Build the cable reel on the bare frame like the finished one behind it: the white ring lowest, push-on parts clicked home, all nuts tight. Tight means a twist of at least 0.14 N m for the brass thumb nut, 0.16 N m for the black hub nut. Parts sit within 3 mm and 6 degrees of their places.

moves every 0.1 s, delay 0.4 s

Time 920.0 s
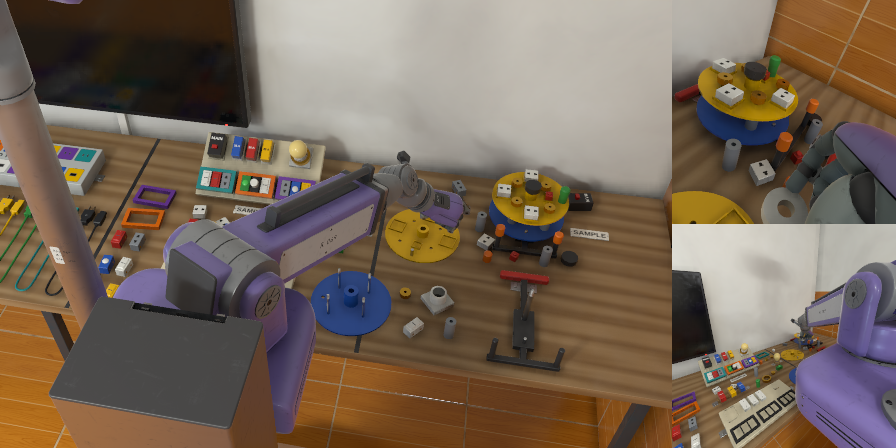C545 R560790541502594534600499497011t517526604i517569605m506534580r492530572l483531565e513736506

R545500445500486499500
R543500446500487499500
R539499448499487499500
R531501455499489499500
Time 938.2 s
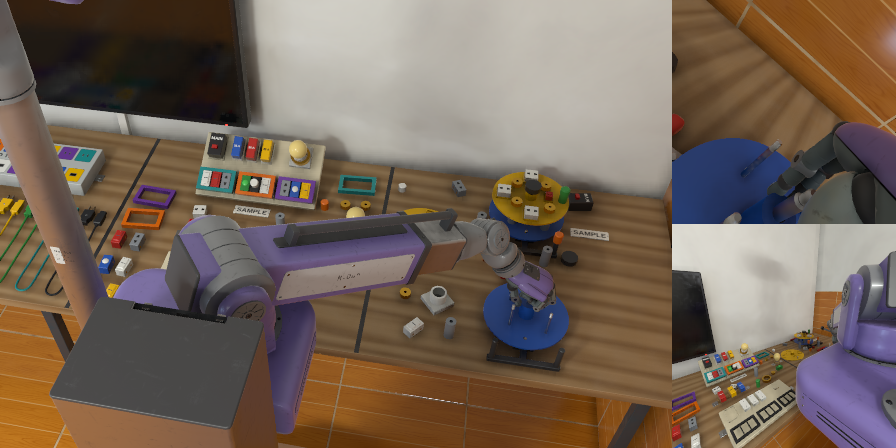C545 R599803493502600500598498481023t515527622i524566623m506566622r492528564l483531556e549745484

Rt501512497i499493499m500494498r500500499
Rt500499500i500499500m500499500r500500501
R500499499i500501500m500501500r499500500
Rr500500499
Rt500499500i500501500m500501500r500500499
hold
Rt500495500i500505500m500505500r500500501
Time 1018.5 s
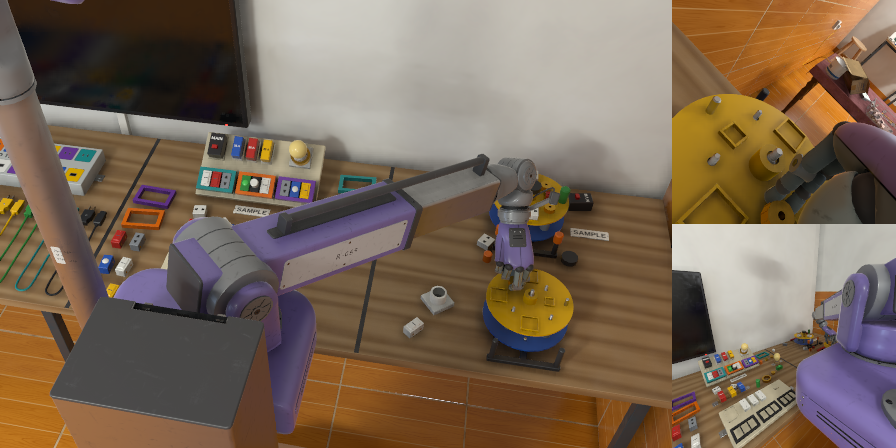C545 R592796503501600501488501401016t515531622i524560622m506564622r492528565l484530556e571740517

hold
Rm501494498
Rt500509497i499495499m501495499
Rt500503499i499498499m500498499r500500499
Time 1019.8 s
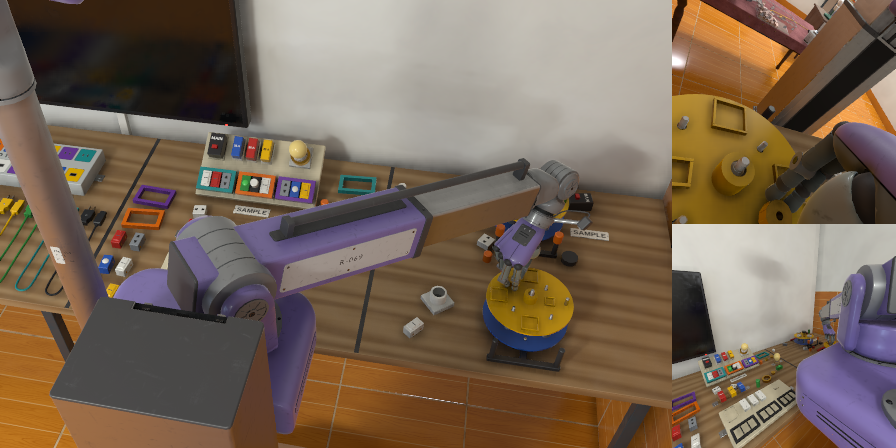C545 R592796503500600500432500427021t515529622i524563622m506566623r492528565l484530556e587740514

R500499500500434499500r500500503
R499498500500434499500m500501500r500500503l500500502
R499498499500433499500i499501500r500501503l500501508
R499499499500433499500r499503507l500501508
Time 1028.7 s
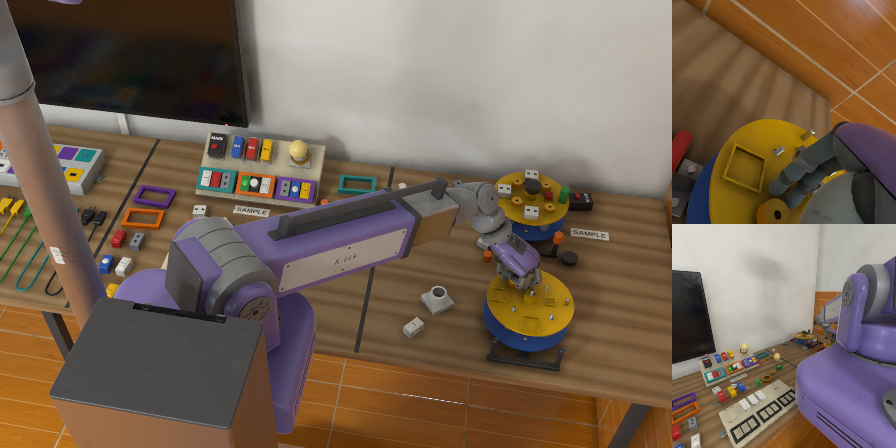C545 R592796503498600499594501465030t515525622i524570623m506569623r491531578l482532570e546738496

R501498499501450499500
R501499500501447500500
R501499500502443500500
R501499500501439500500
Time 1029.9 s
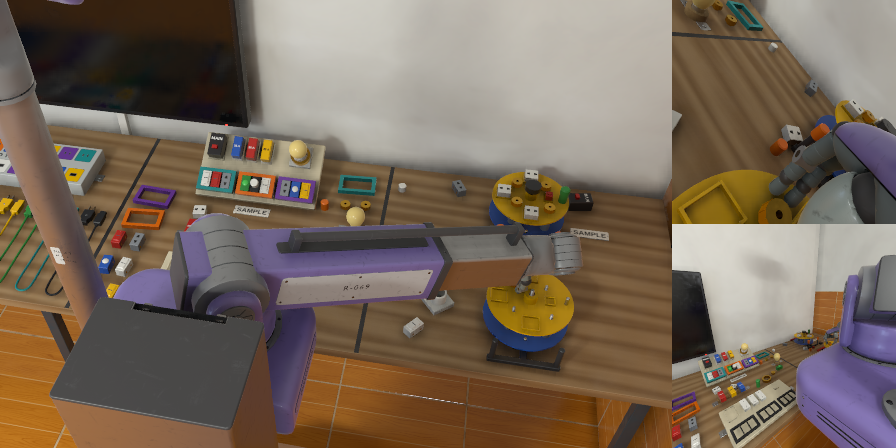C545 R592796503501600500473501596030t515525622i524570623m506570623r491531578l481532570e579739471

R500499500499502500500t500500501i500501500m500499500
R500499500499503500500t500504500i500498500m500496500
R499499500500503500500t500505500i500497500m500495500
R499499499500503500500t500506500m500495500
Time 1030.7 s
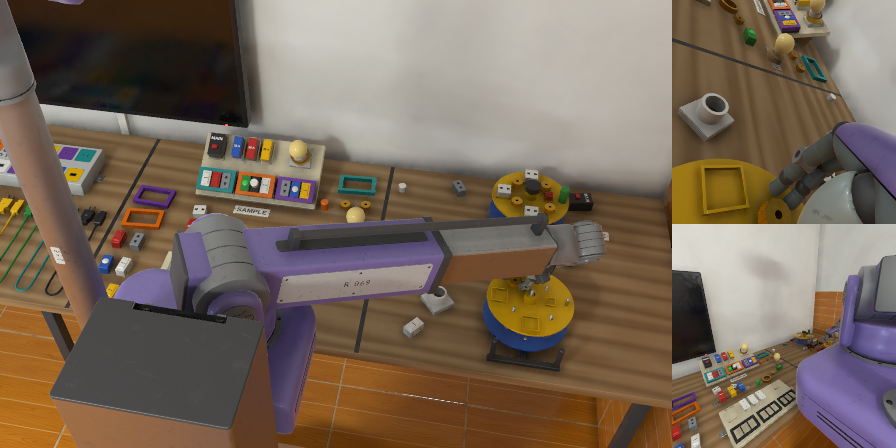C545 R592796503500600500439500580025t515529622i524569623m506567623r491531578l481532570e589740476

R499500500500528500500i500497500
R499499500500547499500t500501500i500499500
R498499499500559499500t501513496i499496499m500494498r500500498l501500499
R499499499500563499500t503524491i498490497m499488496r501499496l502499496
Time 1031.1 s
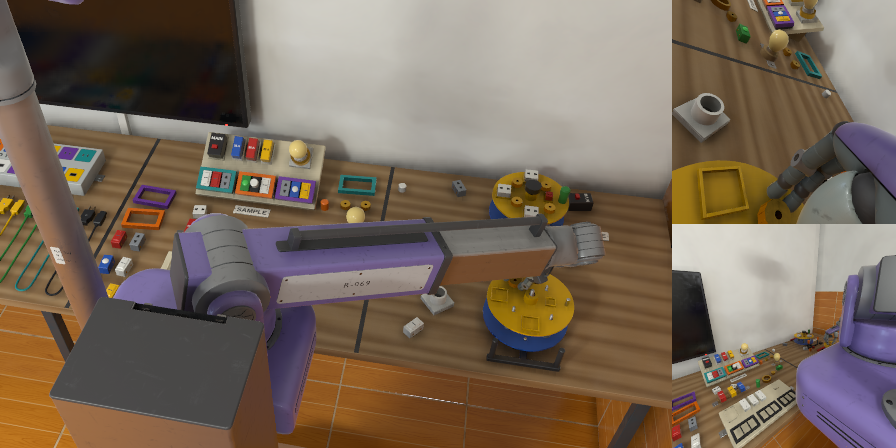C545 R592796503500600500443500582021t515530622i524565623m506566623r491531578l481532570e588740475

R499499500500563499500t505531485i497484495m499484493
R500499500500562499500t504528487m499483493r500499496l502499496
R500499500500558499500r500499496l502499496
R500499499500554499500r500499496
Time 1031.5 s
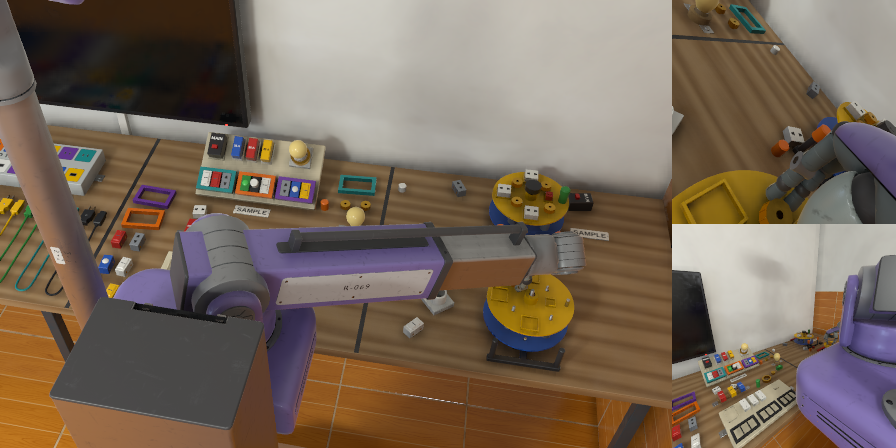C545 R592796503500600499491501600019t515531622i524564623m506565622r491531578l481532570e575739470

R500499499500551499500r500499496l501499496
R500499499500549499500r500499496l501499496
R500499500500548499500
R500499499500553499500t501528487r500499496l500500498
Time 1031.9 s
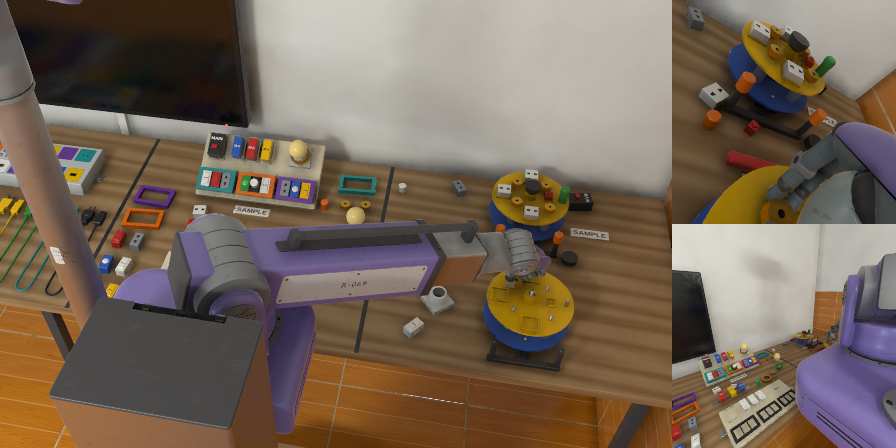C545 R592796503499600499566502575015t516534621i523563622m506565622r492530573l483531565e555738472

R501499499499559499500
R501499499499562499500r500499496l500501499
R501499498499564500500
R501499498499563500500
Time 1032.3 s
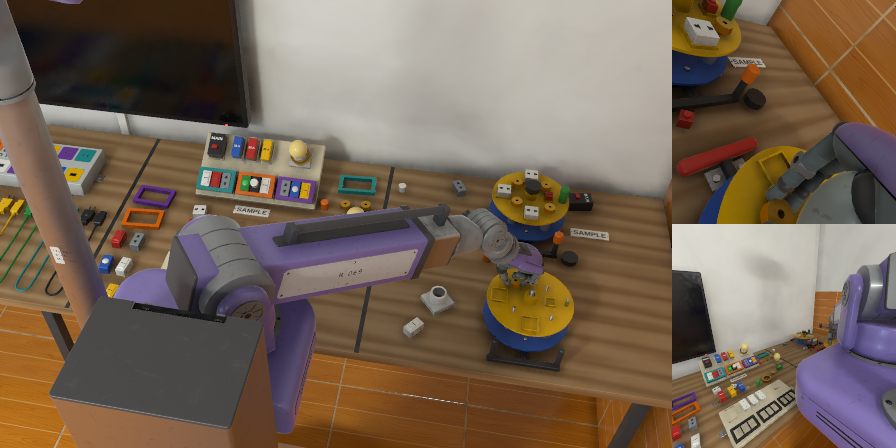C545 R592796503499600500596501528015t516534621i523563622m506564622r492529570l484530560e545738483

R500500498499563500500t502528486r500501498l500501499
R500500498499563500500
R499499498500563501500
R499499498500562501500r499500498
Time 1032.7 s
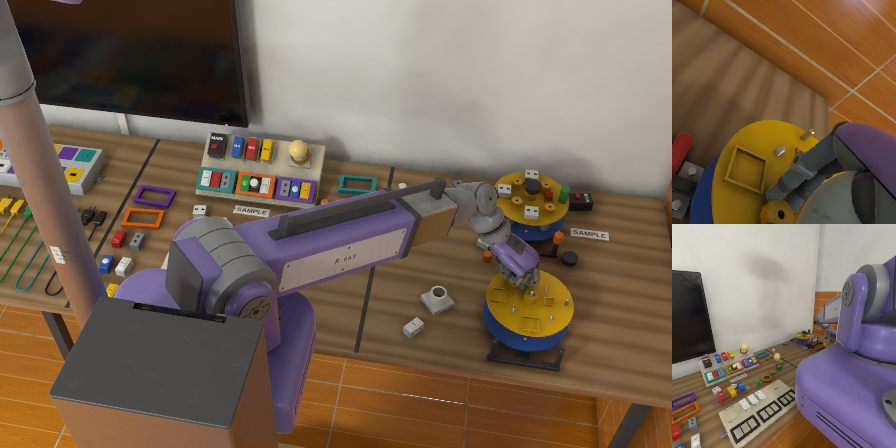C545 R592796504500600501584501445015t515533621i523562622m506564622r492528566l483530558e547739501

R499499498500563501500
R499499499500562501500
R499499499501560502500
R498499499501543502500
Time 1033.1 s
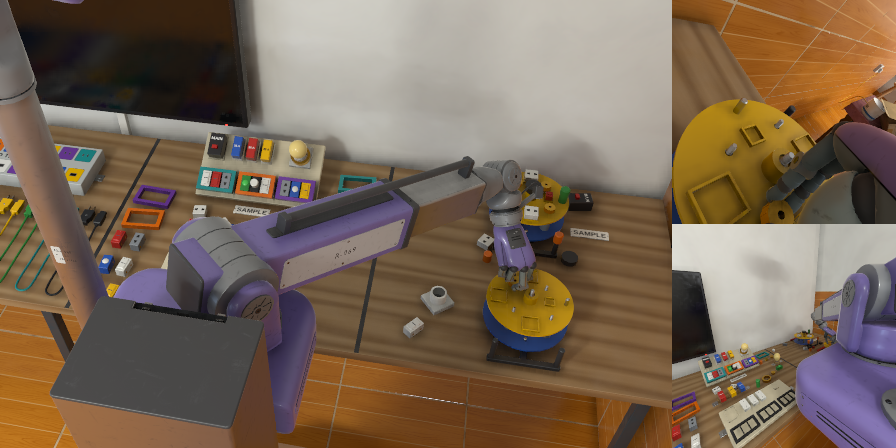C545 R592796503501600500517500401015t515533621i523562622m506564622r492529565l483531557e564740515

hold
hold
hold
R498499500500499500500t501523490i499490497m499487494
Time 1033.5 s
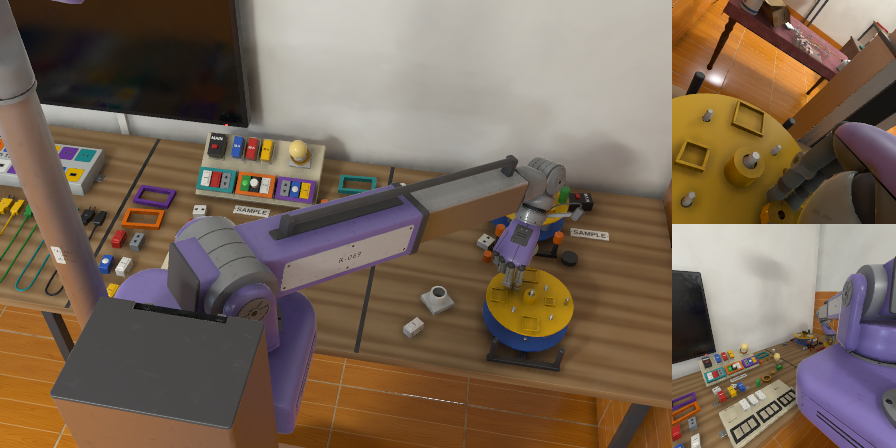C545 R592796503501600500440500420015t515533621i523562622m506564622r492528564l483531556e585740515

R498499500500497500500t500509497i500496499m500495498
R498499500500495500500t500499500i500501500m500501500r501500500
R498499500501494500500r501500500
R499499500501491500500i499501500m500501500r499500500
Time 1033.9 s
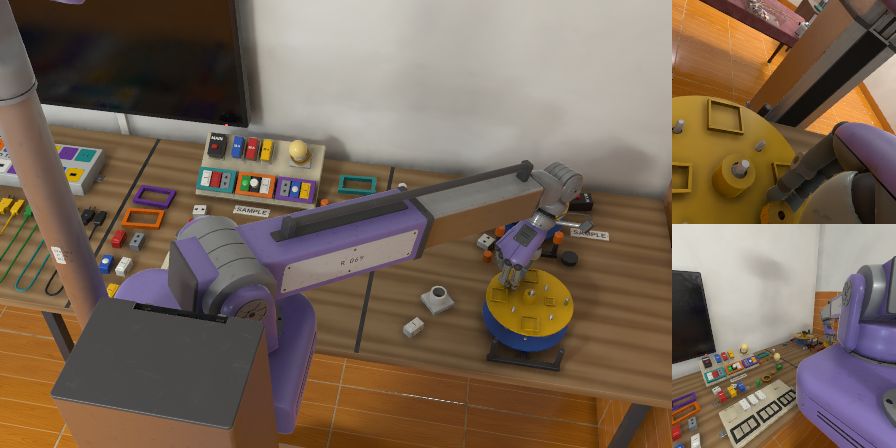C545 R592796503500600500426500432015t514533621i523562622m506564622r492528564l483531556e589740513

R499499500501485500500t499500499i500501500m500501500r499500500
R499499500500471500500t499499499i500503500m500503500
R499499500500458499500t499494499i500506500m500505500r500500503l500500502
R499499500500449499500t499494500i500506500m500504500r500501506l500499506
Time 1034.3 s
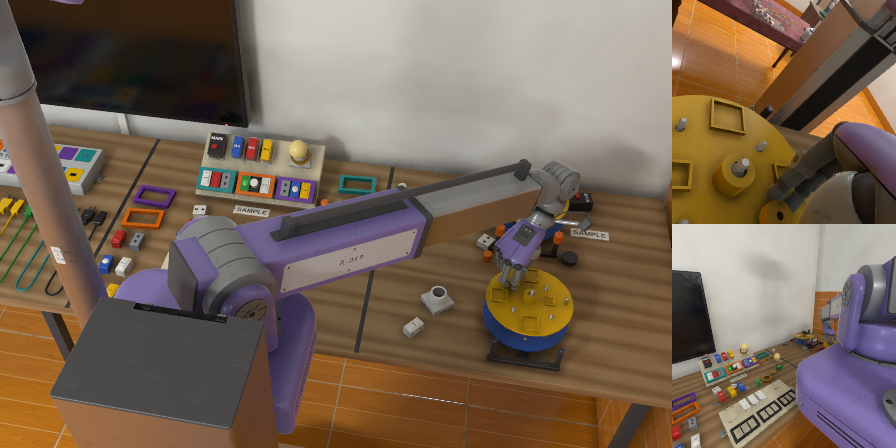C545 R592796503500600499429499430019t515531622i524563622m506565623r492528564l483531556e588740513

R499499500500447500500m500502500l500499507
R499499499500446500500t501499501l500501509
R500499500500450499500i500500501r500502505l500502507
R500499500500465499500r499502505
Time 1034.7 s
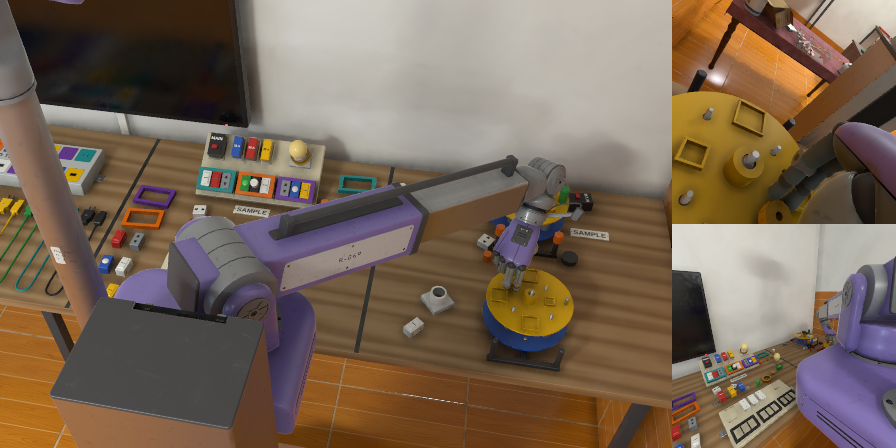C545 R592796503500600500450500414023t515529621i523566622m506567623r492528565l483531557e580740516

R499499500500483499500t500501500r500501503l500501505
Rr500501503l500501502
Rr500500502l500501502
hold
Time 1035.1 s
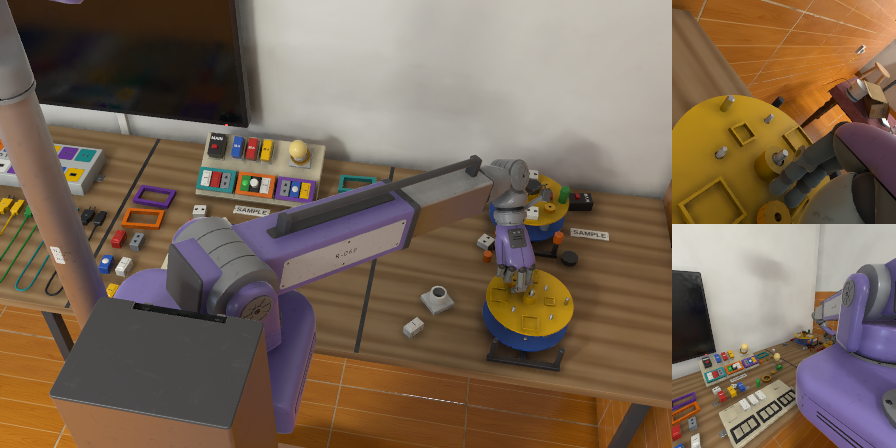C545 R592796503499600500515501401032t514524622i523571622m506570623r492529572l482531565e563739515

R500499500500501500500t500503500i500493499m500497500
R500499500500502500500t500505500i500491499m500496500
R500500500500503500500m500496500
R500500499500503500500t500504500m500496500
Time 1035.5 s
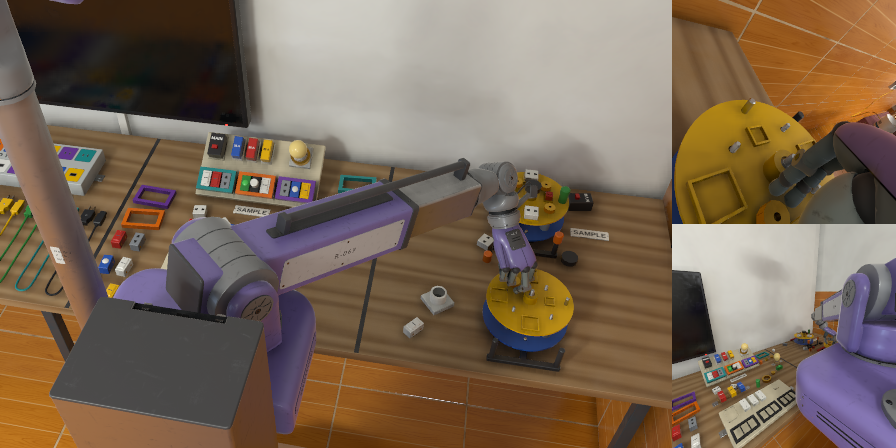C545 R592796503500600500537500407031t515525622i523570623m506570623r492531578l482532570e559739513

R500500500500503500500t500499500i500502500m500496500
R500499500500503500500m500496500
R500499500500504500500m500496500
R499499499500506500500t500502500m500500499
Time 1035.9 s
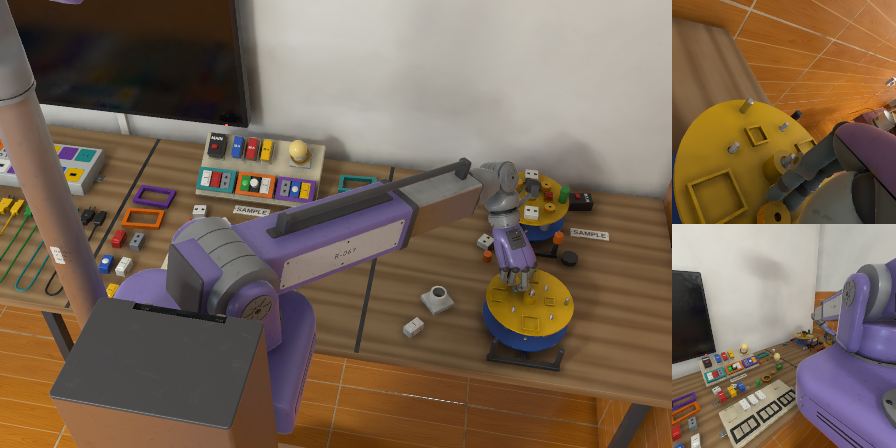C545 R592796503500600500534500406021t515528622i523563623m506566623r491531578l482533570e559739513

R499500500500517500500t501513497i499495499m500495498r500499497l501499499
R500500500500534500500t502519494i499491498m500493497r500499496l501499496
R501499500500547500500t502519493m500492497r500499496l502499496
R501499499500553500500t503520492i499490498m499490496r500499496l502500496
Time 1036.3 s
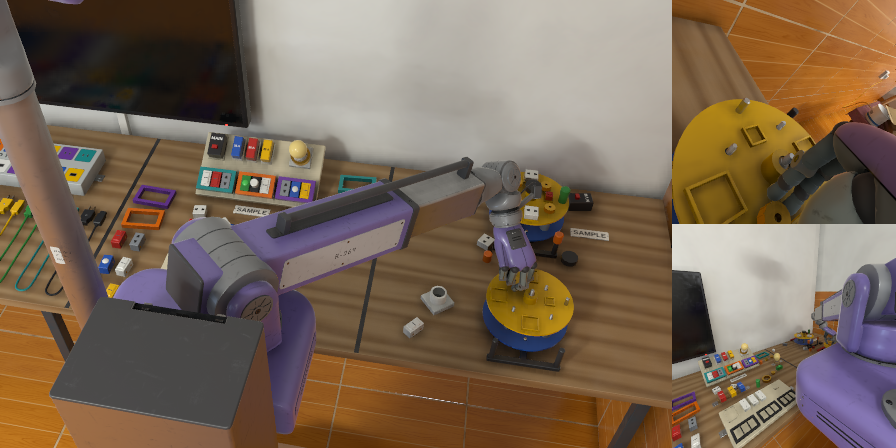C545 R592796503500600500529500404022t515527622i523565623m506563623r491531578l482533570e561739514

R500499499500555500500t504523490i498489497m499488495r500499496l502500496
R500499499500555501500t505526488i498487496m499487494r500499496l501499496
R500499499500544501500t505529486i498485495m499485493r500499496l501499496
R500499499500525501500t505532484i498483494m499484492r500499496l500499496
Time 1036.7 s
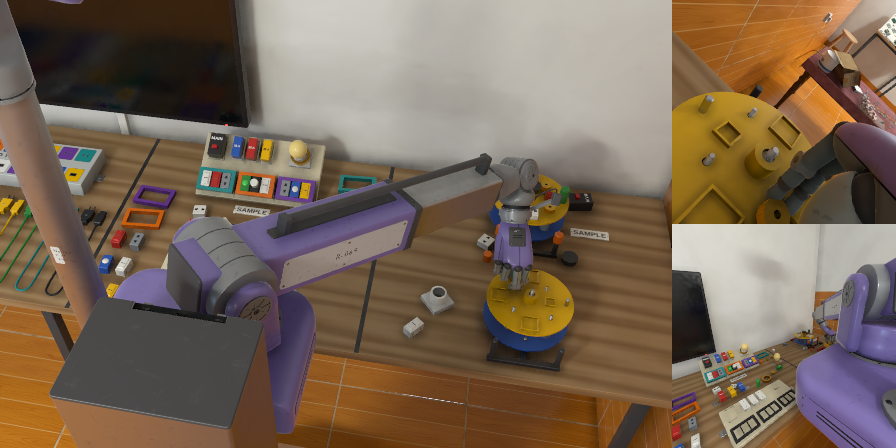C545 R592796503501600500485500401016t514531621i523563622m507562622r492530575l483531566e570740517

Rr500499496
Rr500499496l500500498
Rr500500496l500501498
hold
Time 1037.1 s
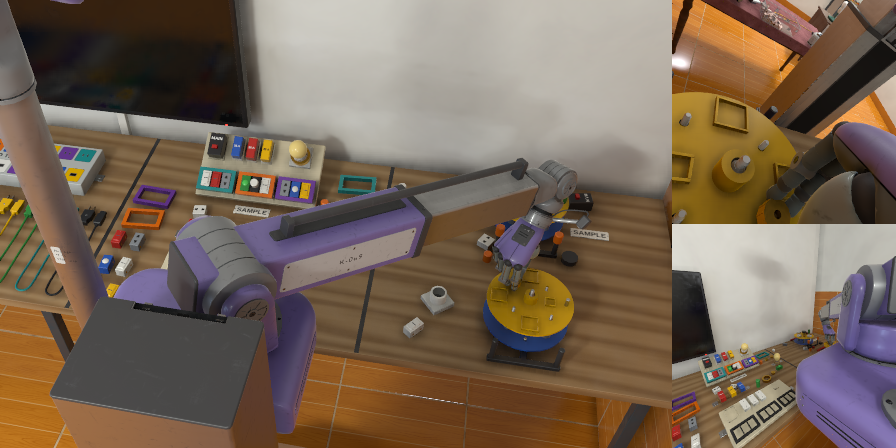C545 R592796503501600500429500430015t514532621i523563622m505561622r492529571l484531561e587740514

hold
R500499499500499500500t503517494i499492498m500492497r500500499
R500499499500497500500t501500500i501500500m500499500r500500501l500499501
R500499499500496500500t500499500i500501500m500501500
R499499499500494500500
R499499499500491500500t500500499i499501500m500501500
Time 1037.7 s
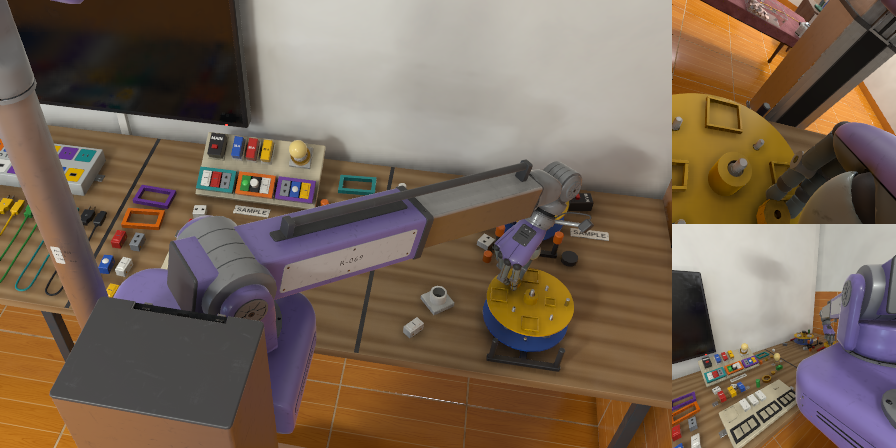C545 R592796503500600500427500432015t514532621i524563622m505561622r492528566l483531557e589740513

R499499500500486500500i500501500m500501500
R500499500500472500500t500496499i500505500m500505500r500500501l500500501
R499499500500457499500t501494500i500506500m501507500r500500503l500501506
R499499500500448499500t501495500l500500505
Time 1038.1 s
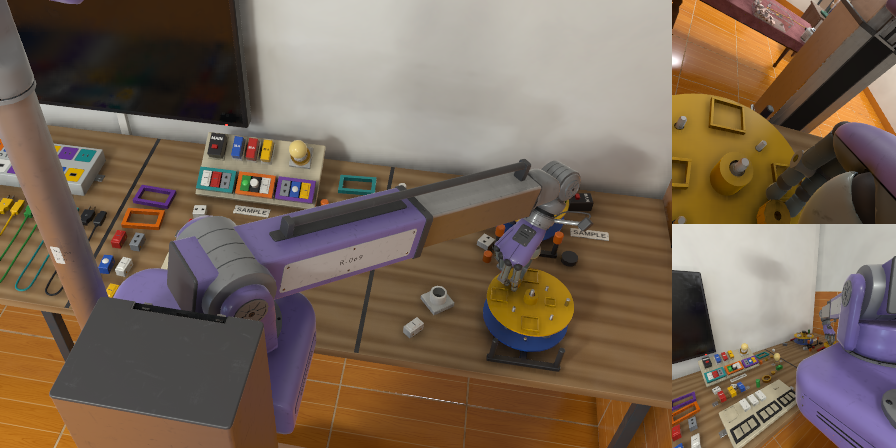C545 R592796503500600500429500429019t514529622i524564622m505562622r492528567l483530558e588740513

R499499500500445500500t501499501r499502506l500501509
R499499500500445500500r499502506l500501505
R499499500500449499500i500499501l500501505
R499499500500465499500r500501503l500502504
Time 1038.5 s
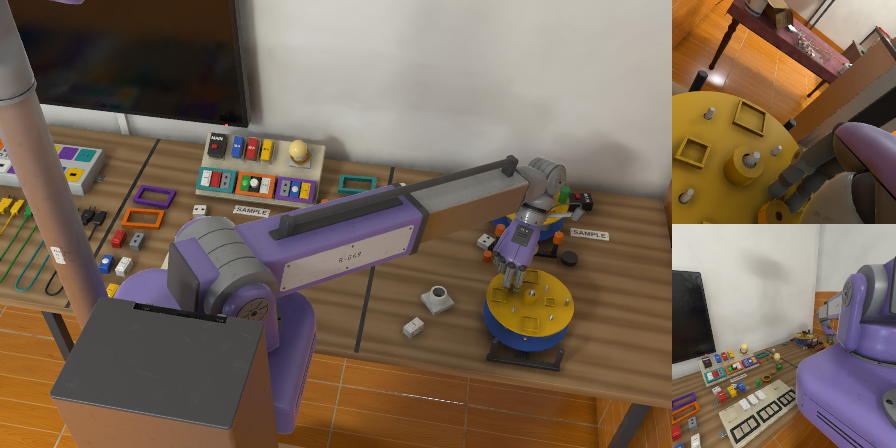C545 R592796503500600500457500410027t514526621i524568622m505567622r492528568l483530559e580740516

Rm501500500r500501502l500501502
R500499500l500501502
Rl500500502
hold
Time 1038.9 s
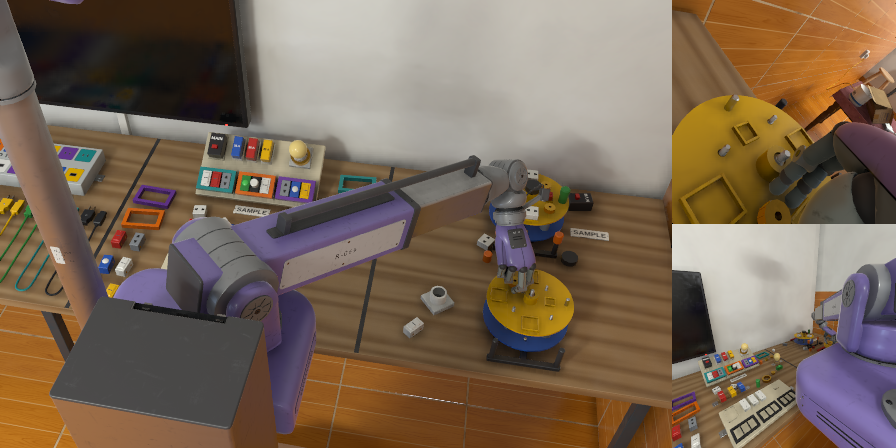C545 R592796503499600500526500403031t515525622i524571623m506570622r491530575l482531567e562739514

Rt500504500i500493499m500498500
R499500500500502500500t500505500i500491499m500496500
R499500500500503500500t500505500
R500499500500503500500t500504500i500496499m500496500
R500499499500503500500t500499500i500501500m500496500
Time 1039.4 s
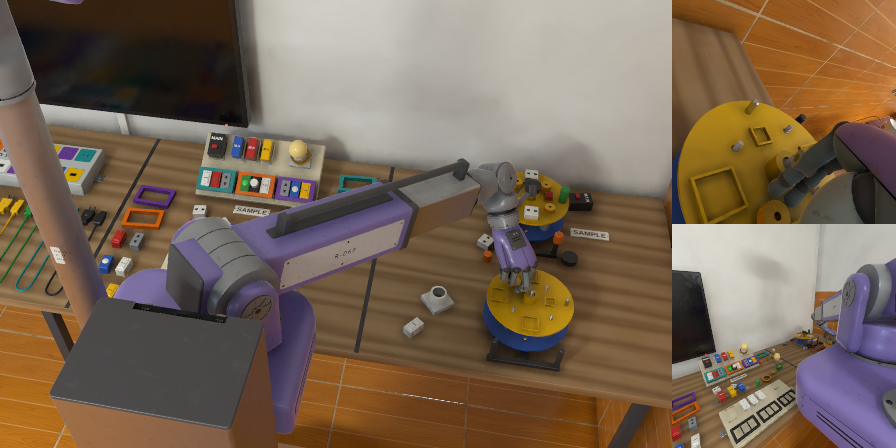C545 R592796503500600500539500408030t515525622i524570623m507570622r491531578l482532570e558739513

R500499499500503500500t500499500
R499499499500504500500t500501499m500501500
R499499500500506500500t502517495i499494499m499494498r500499498l501500499
R500500500500517500500t503528489i498487497m499488495r500499496l501499496
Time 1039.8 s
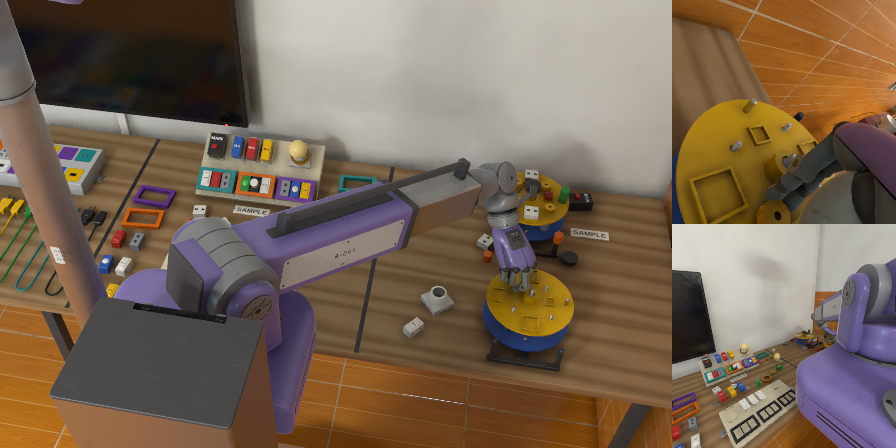C545 R592796503500600500536500407020t515529622i524563623m507566622r491531578l482532570e559739513

R500500500500535500500t503523491i498489497m499490496l502499496
R500500499500549500500t504525489i497487496m500489495r500499496l502499496
R500499499500555500500t505528487i497485495m500488494r500499496l502500496
R500499499500556500500t505531484i497483494m500486493r500499496l501499496
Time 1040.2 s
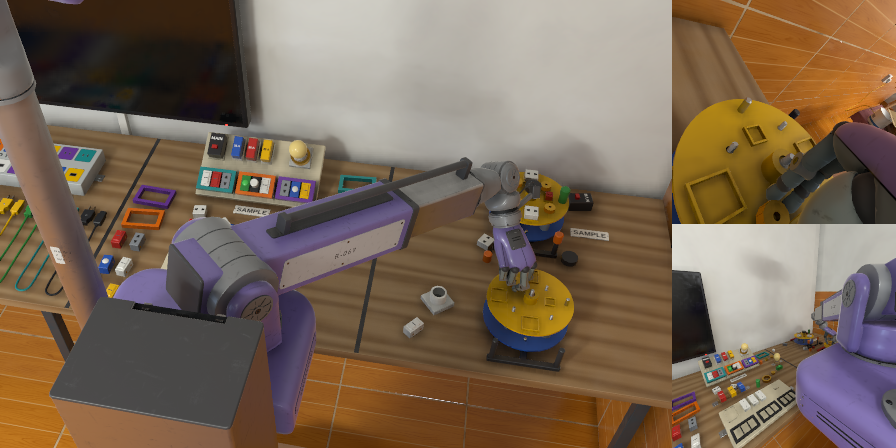C545 R592796503500600500531500405019t515530622i524563623m506564622r491531578l482532570e560739514

R500499499500557501500t506535482i497481494m499484493r500499496l501499496
R500499499500546501500t506535481i497481493m499484492r500499496l500500497
R500499499500526501500t508535481m499483492r500499496
Rr500499496l500500498
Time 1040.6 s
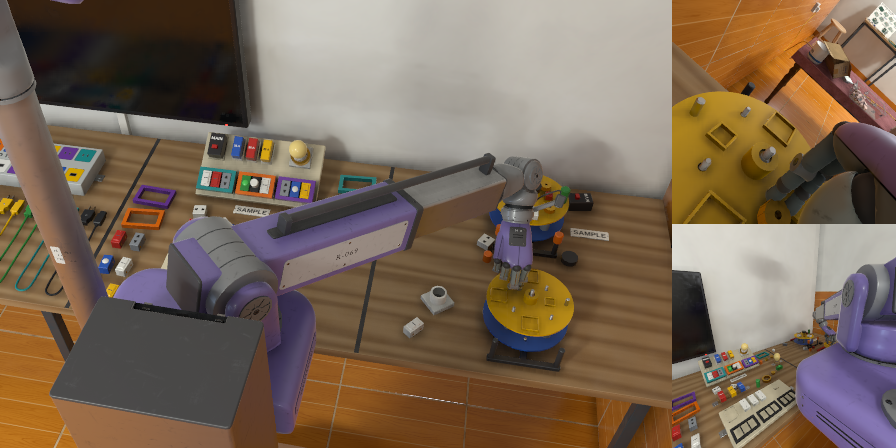C545 R592796503501600500478500403015t514532621i524562623m506562622r491530574l484531564e574740517

Rt511532483i496485495m499484492r500500496l500500498
Rt512535480i495484494m499482491r500500496
Rt510528487i496487496m499486494r500500498
R499499499500499500500t503510497i499495499m499495498r500500501l500500501
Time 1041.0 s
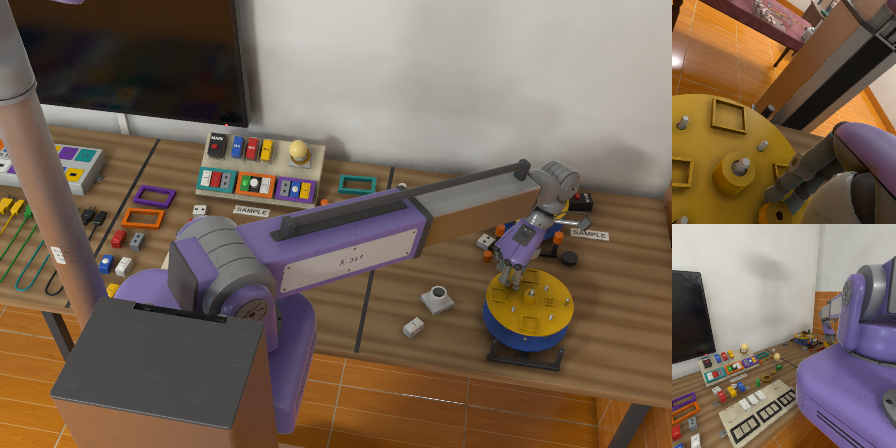C545 R592796503501600500429500429014t510533621i525560622m506563622r492529570l484530560e588740513

R499499499500498500500t499500500i501499500m499500500
R499499500500496500500t500499500i501500500
R499499500501495500500m500501500
R499499500501491500500t501500500i500501500
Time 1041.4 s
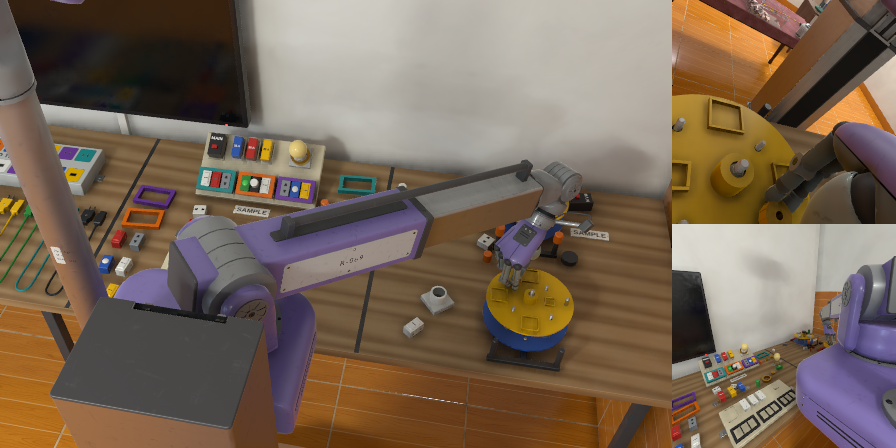C545 R592796503500600500427500432014t510533621i524561622m508563622r492528566l483530557e589740513

R499499499500485500500t500498499i500503499m500503499
R499499500500467499500t502493500i499508500m500507500r500500503l500500504
R499500500500449499500t504493500i499509500m500507500r500501506l500501505
R499499500500438499500t504496501i499506501m500503501r500502506l500500504
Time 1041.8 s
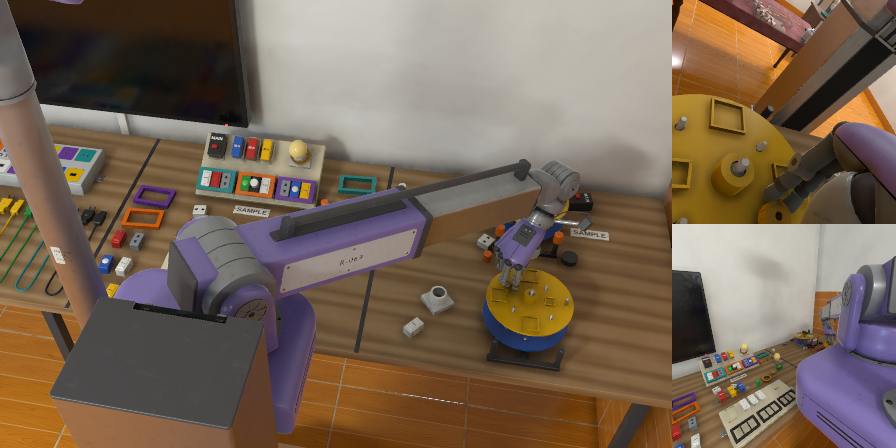C545 R592796503500600500429500429018t509531621i526562623m507565622r492528568l483530558e588740513

R499499500500433500500i499501500m500499500r500502505l499501508
R499499500500432499500t502501500i499499500r499502504l499502507
R499498500500436499500m500499500r499501503l499502506
R499498500499458499500r500501502
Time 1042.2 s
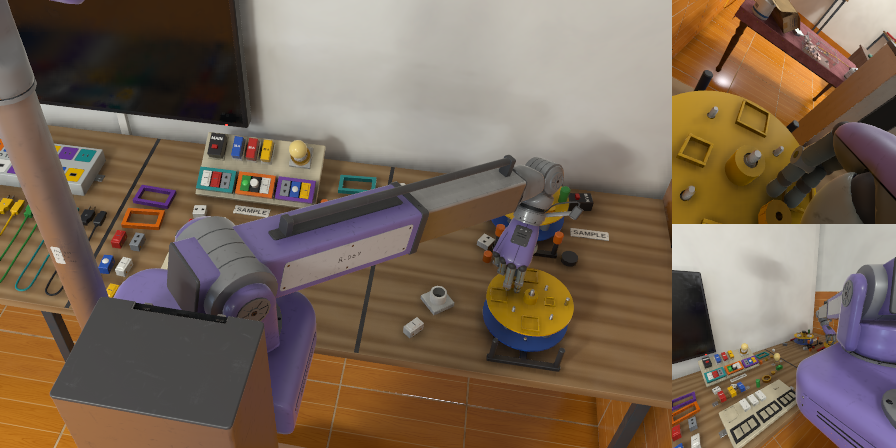C545 R592796503500600501453501412027t511526621i525567622m507570622r492528570l483530560e579740516

R499498500499480499500r500500501
R500499500
Rl501500501
hold
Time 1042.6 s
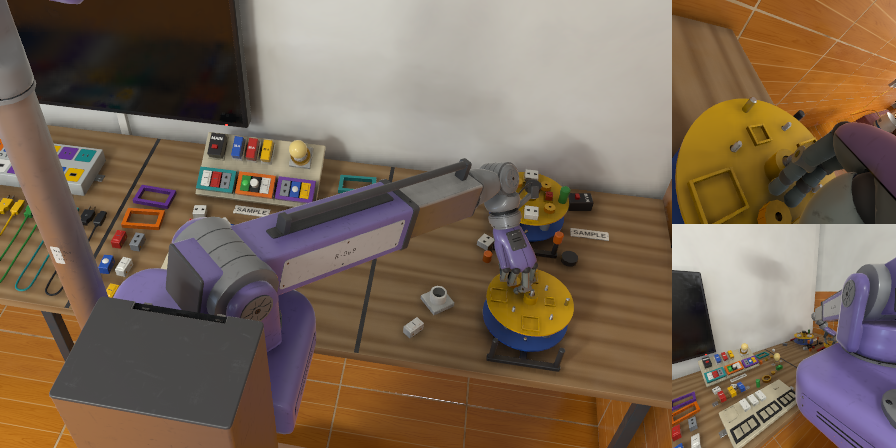C545 R592796503499600501536501407031t514524622i524570623m507570622r491531576l482532568e557739511

R500500499501501500500t500503500i500499500m500497500
R500500500501502500500t500504500i500497500m500496500l500500501
R500499500500503500500m500496500
R499499500500503500500t500504500i500497500m500496500
R499499500500503500500t500504500i500497500m500496500
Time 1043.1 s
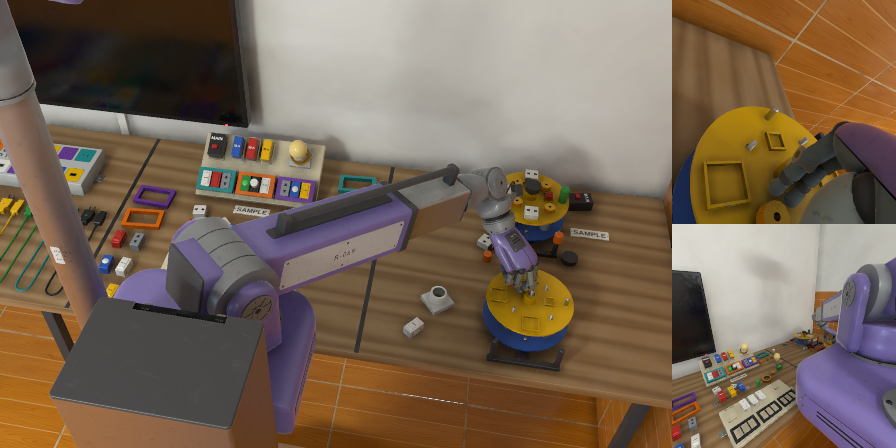C545 R592796503500600500560500420030t515525622i524570623m507570623r491531578l482532570e553739509

R500500499500503500500t500499500i500497500m500496500
R500499499500504500500i500497500m500495500
R500499499500506500500i500497500m500501500
R500499500500516500500i500497500
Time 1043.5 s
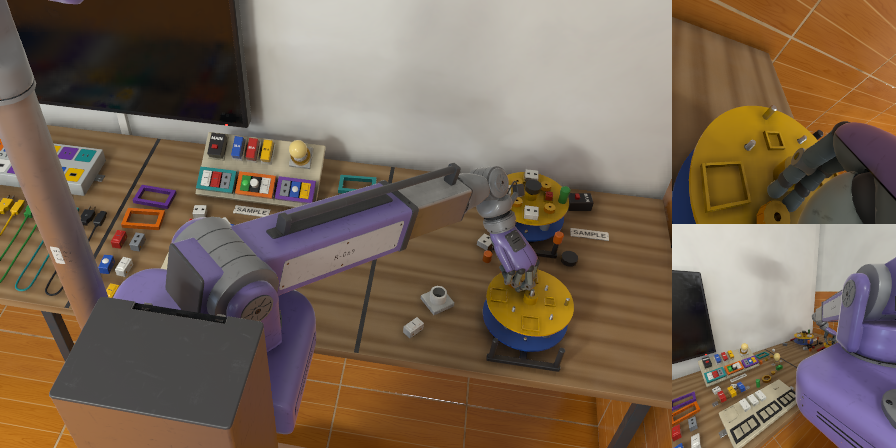C545 R592796503500600500558500418024t515528622i524567623m507566623r491531579l482532570e554739509

R500500500500532500500i500497500
R500500500500545500500i500496499
R500500500500550500500t501509498i499497499m499495498r500500499l501500500
R500499500500551500500t503525491i498490497m499487495r500499496l501500497
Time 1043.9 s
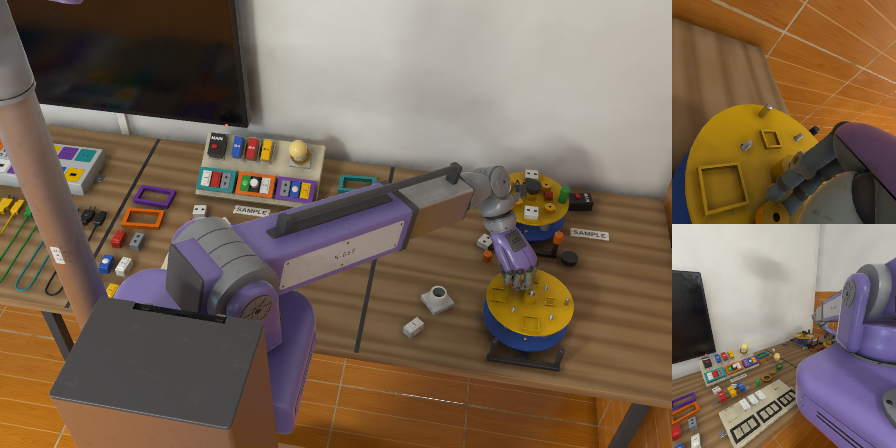C545 R592796503500600500553500415021t515527622i524563623m507563623r491531579l482532570e555739510

R499499500500551501500t505537482i496482494m499480491l502499496
R499499500500551501500t505531486i497484495m499484493r500499496
R499499500500551501500t506527488i497486496m498485493r500499496l502499496
R498499500500541501500t507530485i497486495m498482491r500499496l501499496
